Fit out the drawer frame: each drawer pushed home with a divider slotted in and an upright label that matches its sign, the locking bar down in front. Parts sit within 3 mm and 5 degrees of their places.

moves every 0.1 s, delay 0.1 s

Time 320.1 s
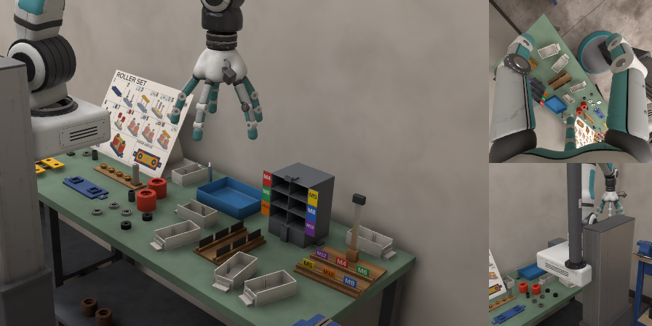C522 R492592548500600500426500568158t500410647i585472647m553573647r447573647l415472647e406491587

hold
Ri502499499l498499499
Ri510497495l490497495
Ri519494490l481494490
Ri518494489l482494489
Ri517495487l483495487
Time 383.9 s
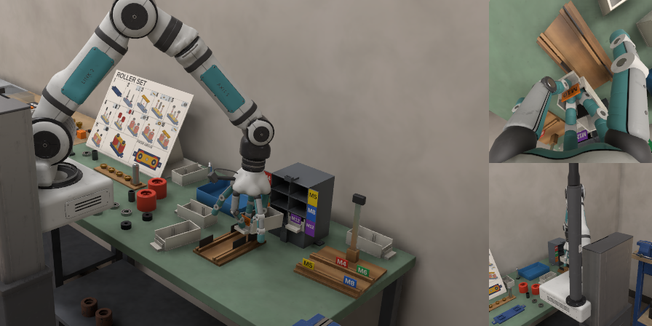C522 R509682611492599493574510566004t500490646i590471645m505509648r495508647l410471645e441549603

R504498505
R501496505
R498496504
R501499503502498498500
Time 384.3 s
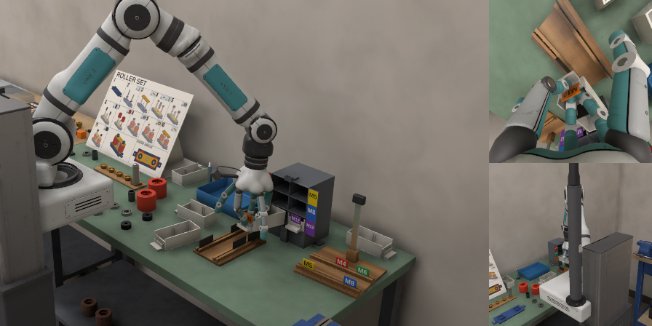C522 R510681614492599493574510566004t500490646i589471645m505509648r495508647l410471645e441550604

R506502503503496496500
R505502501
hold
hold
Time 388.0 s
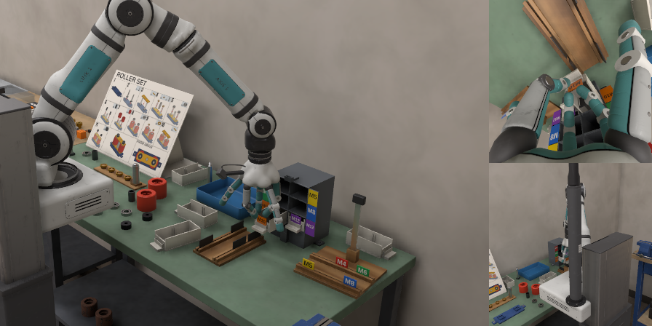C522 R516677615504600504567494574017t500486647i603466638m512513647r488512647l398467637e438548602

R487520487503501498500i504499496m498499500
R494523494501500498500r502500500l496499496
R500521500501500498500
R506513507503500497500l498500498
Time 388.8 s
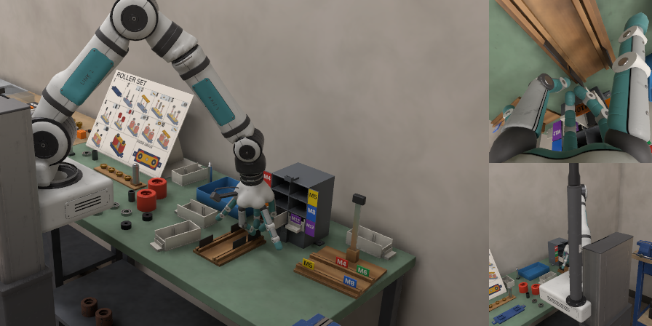C522 R517689616514598515567480572012t500486646i606465635m509510646r491510646l391464633e442550600

R514500515506500495500i504499497r500502501
R512499512504500496500i504499496
R508499509503500497500l498499498
R506499506
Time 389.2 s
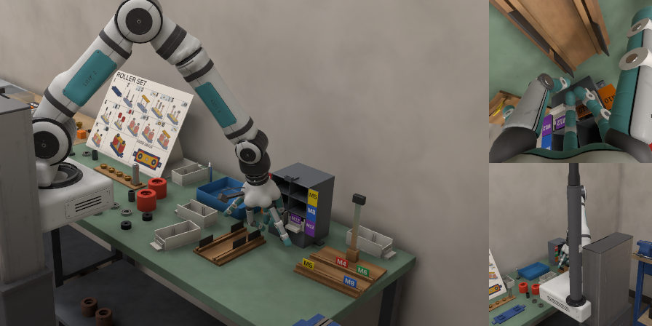C522 R523689623520595522565470570013t500486646i611464631m508512647r492512647l391464632e444552601

R504499504
R502499502l496499496
R500499501
Rm501501501
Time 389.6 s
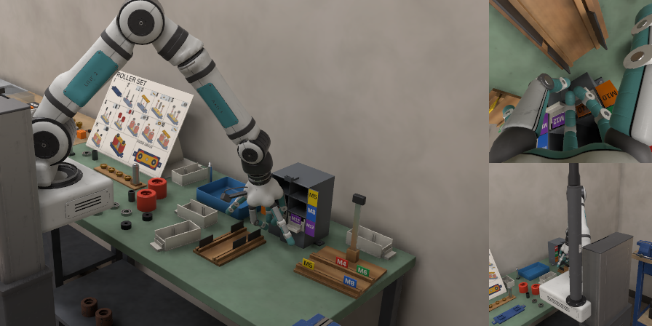C522 R525689624520595522565470570011t500486646i612464629m508510646r492510646l390464632e445552602

Rm501502501l497499498
R499499499m501503501r499503501
R495497496l498499498
R491495493500501500500m501503501r499503501
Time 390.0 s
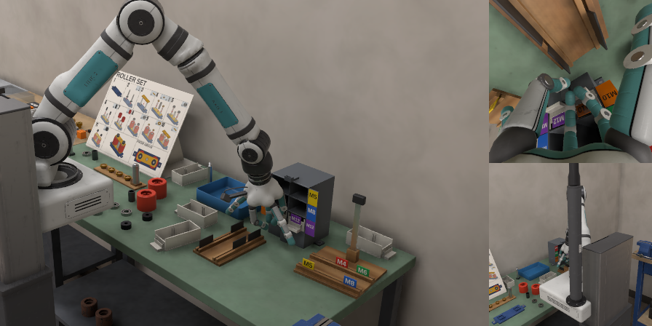C522 R524689624521595522565470570012t500486646i612464629m508511646r492511646l389464630e445552602

R488494493500507501500m501501500r500501500
R486494496500514503500
R486495502500521505500m500499500r500499500
R486496506500526506500
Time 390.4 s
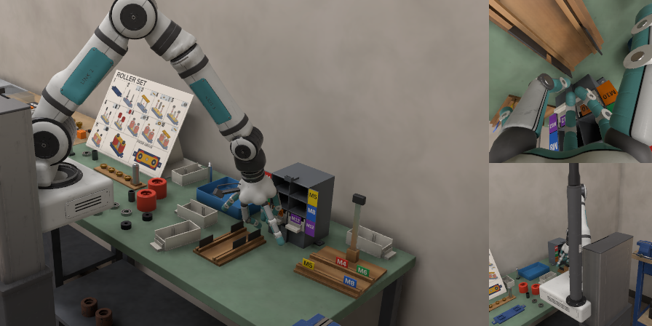C522 R519686622521596519576472559014t500486646i612464629m509513647r491513647l387463629e441549601

R487496508500528506500
R487497508500530507500
R487497508500531507500
R487496508500531507500
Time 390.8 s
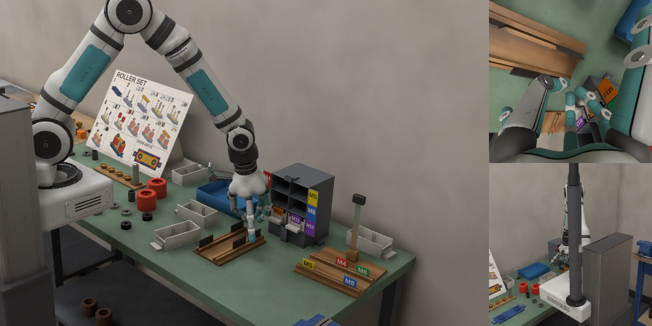C522 R514685625518598510596481521014t500486646i612464629m509512647r491512647l388463629e437547604

R487496508500531507500
R487496508500531507500
R487497507500531507500
R487497507500531507500
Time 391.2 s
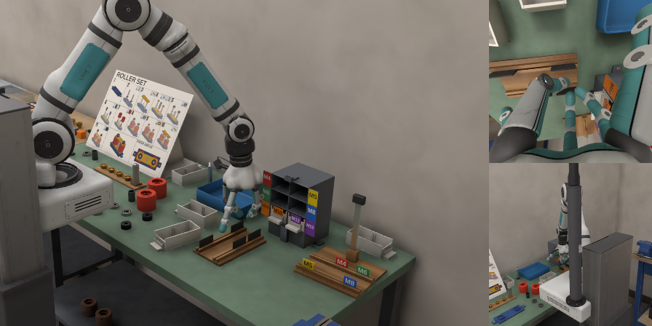C522 R507684629509600502595492470014t500486646i612464629m509512647r491512647l388463629e435547608

R488497507500529507500
R489497506500526506500
R492497504500519504500
R495498502500511502500
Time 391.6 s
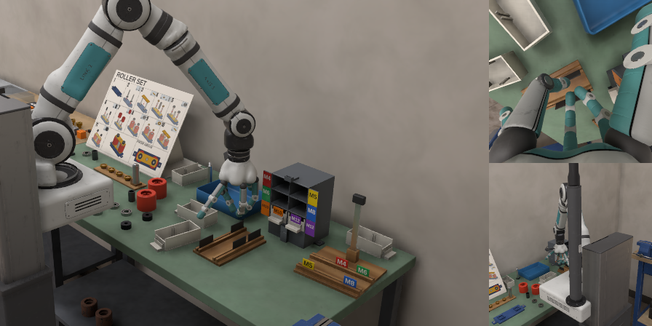C522 R503683631501600500577499436014t500486646i612464629m509512647r491512647l388463629e435547610

R497499501500505501500
hold
R499499500500501500500
hold
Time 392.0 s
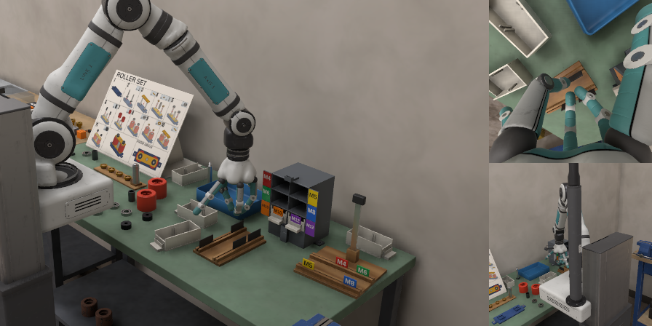C522 R502683632500600499574500433014t500486646i612464629m509512647r491512647l388463629e435547610

hold
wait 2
R501505498501500500500
R502512496
R503516495
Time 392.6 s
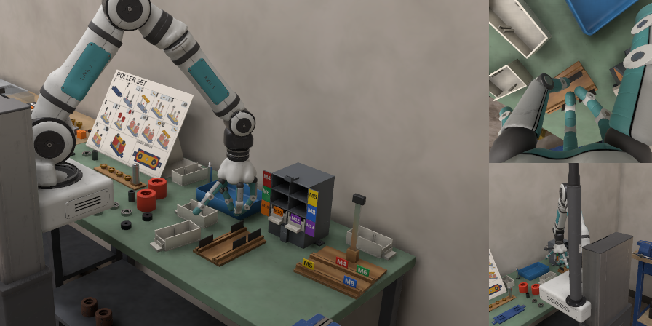C522 R502684632500600500574500432014t500486646i612464629m509512647r491512647l388463629e436547610

R503517495500501500500
R502515497
R500511499
R499505499
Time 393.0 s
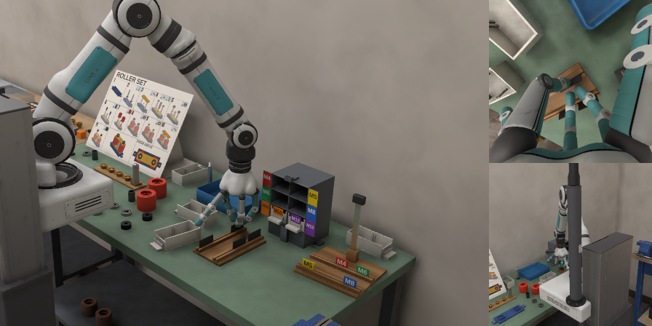C522 R504691630499600500573500432014t500486646i612464629m509512647r491512647l388463629e441551611

R499501499
hold
hold
Rt500503501m498497500r502497500
Rt500504501m497496500r503496500
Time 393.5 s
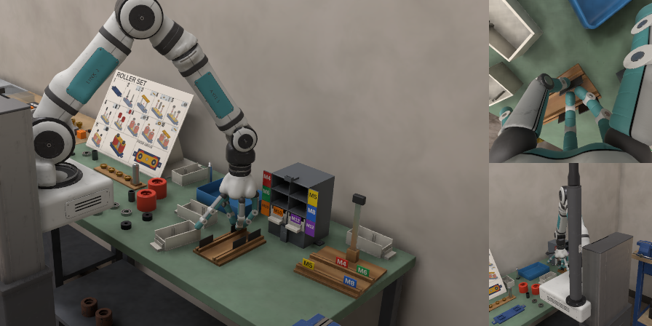C522 R504693630500600500573500432014t500486646i612464629m509512647r491512647l388463629e442551611

Rt500505500m496495500r504495500
Rt500506499m496495499r504495499
Rt500506499m495494501r505494501
Rt500501499
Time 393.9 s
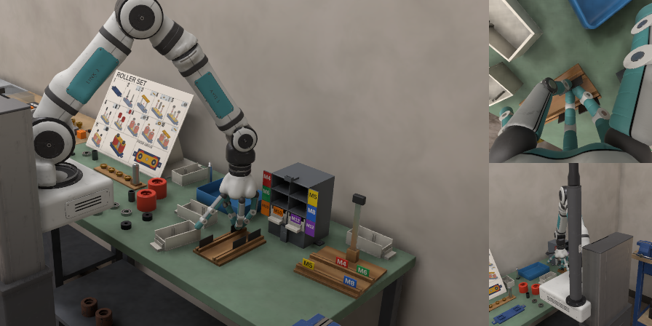C522 R504693630500600500573500432004t500491647i612464629m507508648r493508648l388463629e442551611

Rt500503498i498500502m496496496r504496496l501500501
Rt500505496i495502505m495495493r505495493l504502504
R499497500i494502505l507502506
R499491500t500507497i494502505m495495496r505495496l507503506
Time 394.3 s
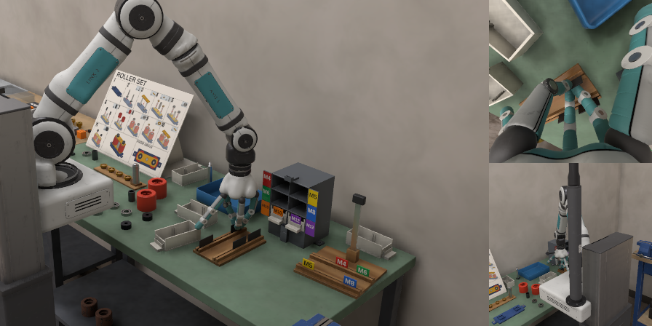C522 R504693630500600500573500432001t500491647i611464631m506506648r494506648l389464631e442551611

R498484500500498500500i494502505l506502505
R497478502500495500500i494502505l505502504
R492475506499490501500i494502504l504501503
R485474511499483501500i497501502l502500501
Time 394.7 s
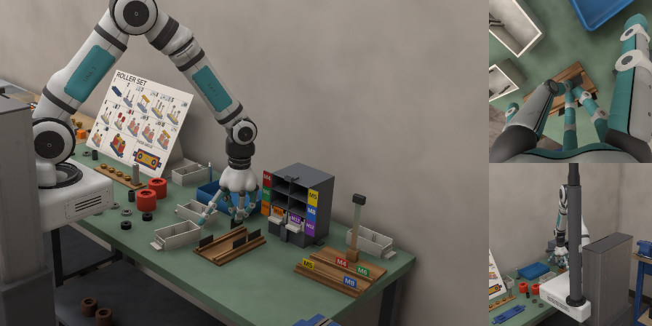C522 R503687631500600500575500434001t500493647i604466637m506507648r494507648l396466637e438549610

R478474516498476500500i499500501l501500501
R473473520497472500500i497501502l502501501
R468476524497471501500i498501501
R463482527498472501500i500500499
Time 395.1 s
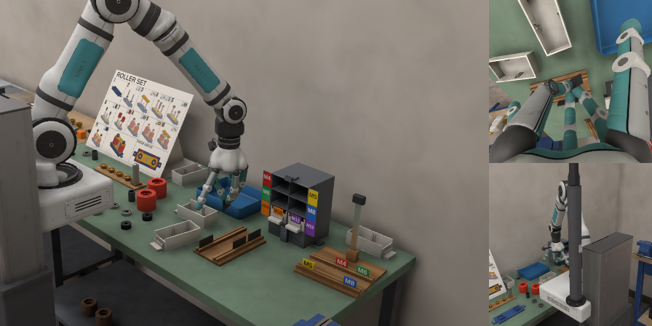C522 R494675637500600497593499463001t500493647i600467640m506507648r494507648l399467639e426542610

R460488528498474500500i499500500l503501502
R459493528498476500500i497501502l504501502
R459498529498477500500i495502503m494494496
R459501529498477500500
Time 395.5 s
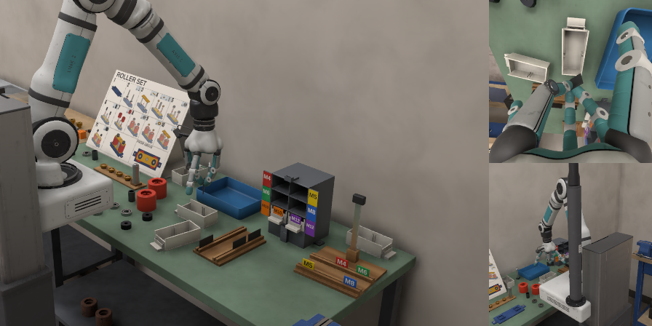C522 R477670649503600493600498503001t500493647i597468641m506507648r494507648l403468641e414538611

R459502529499477500500l502501501
R460504529499477500500
R462506528499477499500
R466507525499479499500
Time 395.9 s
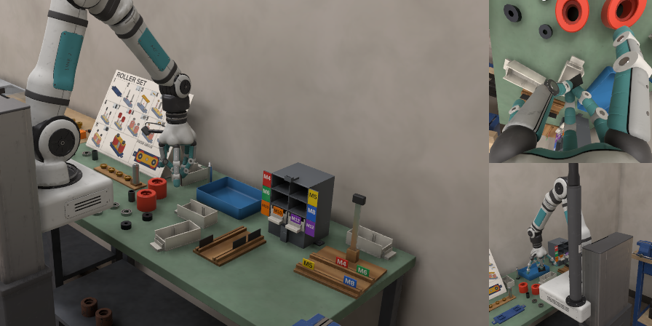C522 R456671663507599491591497542001t500493647i594470643m506507648r494507648l406470643e405537614

R474505520500484500500
R483504512500490500500
R491502506500495500500
hold
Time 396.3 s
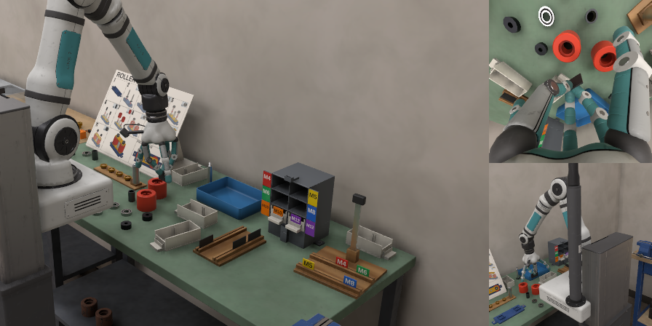C522 R446674671511599492580497560001t500493647i594470643m506507648r494507648l406470643e403537617

R500499499
hold
hold
hold
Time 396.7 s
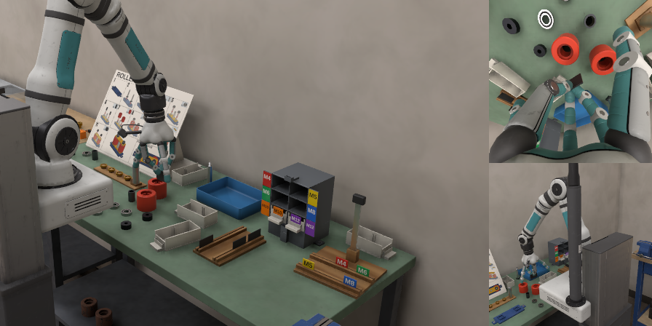C522 R446674672510599492579497561001t500493647i594470643m506507648r494507648l406470643e403537617

hold
R502499498
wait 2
R500500499500499500500
hold
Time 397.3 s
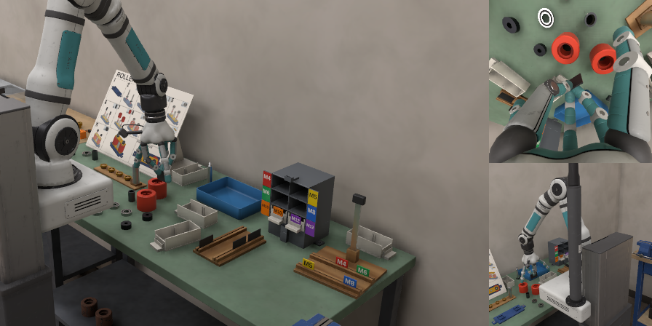C522 R446674671510599492579497561001t500493647i594470643m506507648r494507648l406470643e404537617

hold
R500499498 B498495500
B495486500
B492475500
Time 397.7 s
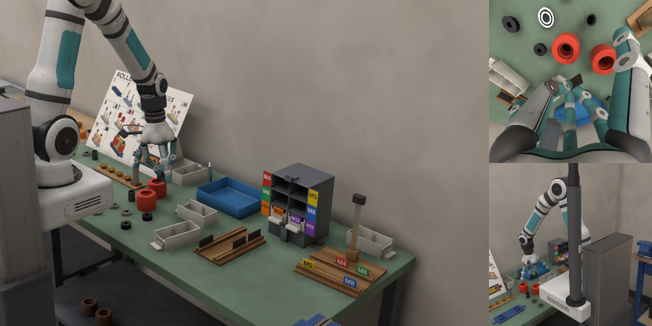C522 R446674670510599492579497561001t500493647i594470643m506507648r494507648l406470643e405537615

B489466500
B487458500
B485452500
B483448500
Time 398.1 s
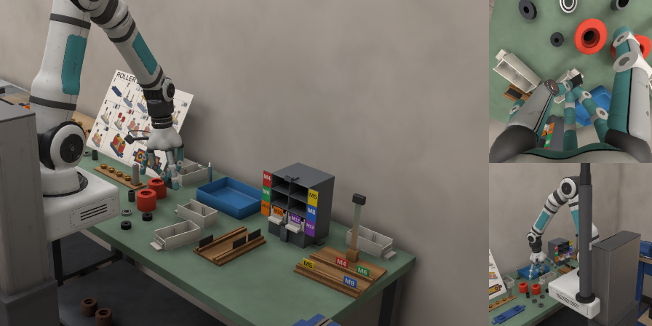C522 R455674655510599492579497561001t500493647i594470643m506507648r494507648l406470643e414537598

B482445499
B481443499
B481443500
B482445500
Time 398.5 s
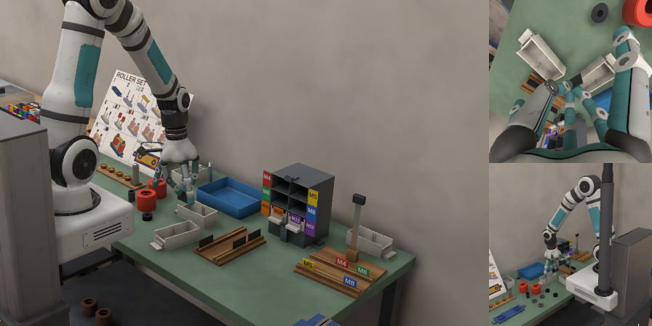C522 R468674633510599492579497561001t500493647i594470643m506507648r494507648l406470643e427537576

B484449500
B486454500
B488462500
B490470500
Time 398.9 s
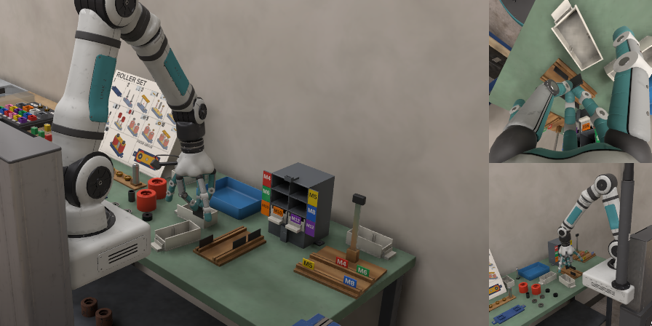C522 R478674615510599492579497561001t500493647i594470643m506507648r494507648l406470643e436537561

B493479500
B496489500
hold
hold
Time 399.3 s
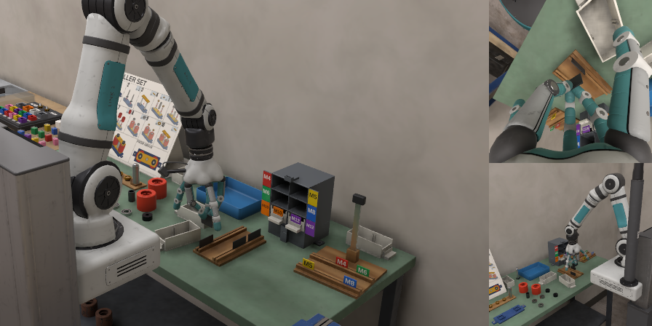C522 R483674605510599492579497561001t500493647i594470643m506507648r494507648l406470643e441537552

hold
hold
hold
R496501502
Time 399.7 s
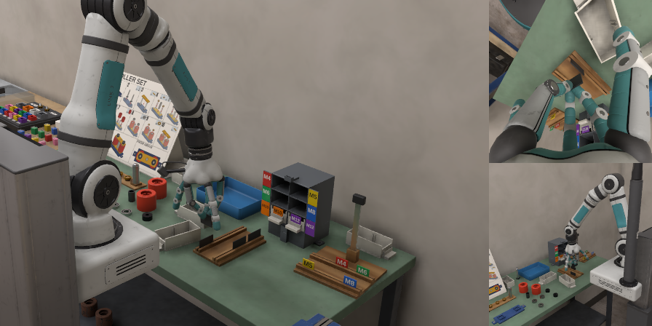C522 R483674606510599492579497561001t500493647i594470643m506507648r494507648l406470643e440537552

R489505507
R480510514
R472513520
R468515523
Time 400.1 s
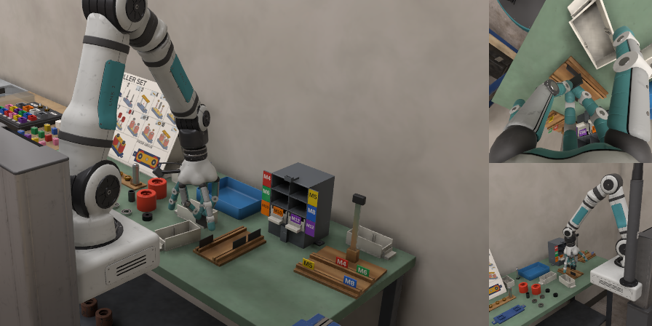C522 R476677611510599492579497561001t500493647i594470643m506507648r494507648l406470643e440538557

R469515522
R478510516
R488505508
R494502503
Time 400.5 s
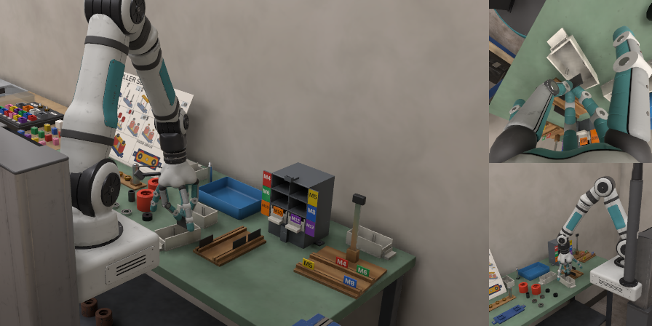C522 R465683619511599492579497561001t500493647i594470643m506507648r494507648l406470643e438541563

hold
R499499500
hold
hold
